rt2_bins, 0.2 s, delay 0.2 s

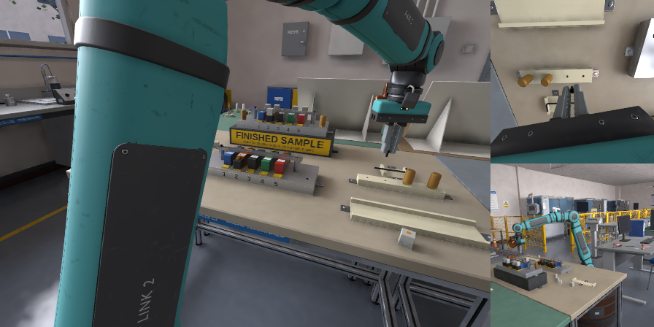R 684 -327 914, 0 0 -100, -21 98 0, 8. Base. Camera 24 -192 1107, 85 35 -39, 38 -92 1

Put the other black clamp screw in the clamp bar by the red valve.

0 123 146 129 129 129 183 255 128 128 128
